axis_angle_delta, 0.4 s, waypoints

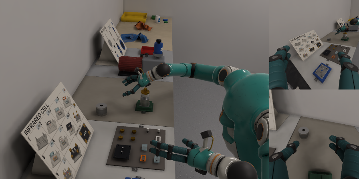R 603 -356 141, 83 -14 -54, -3 -98 21, 82, tips 0 -50 146, 12 49 147, -12 50 146. L 460 369 313, 65 -75 -16, -75 -59 -29, 126, tips 0 75 145, 12 -74 147, -12 -74 147. Base. Camera 604 1105 869, -3 -89 -45, -100 2 3

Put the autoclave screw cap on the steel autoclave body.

right position: 11.1 3.4 -4.7; rotation: 0.79 -0.06 -0.61 12.7; gripper: 8.3; thumb: 0.0 0.0 0.0; index: 0.0 0.1 0.0; middle: 0.0 0.0 0.0
left position: 0.0 0.0 0.0; rotation: -0.75 -0.37 -0.54 0.1
base: 0.0 0.0 0.0
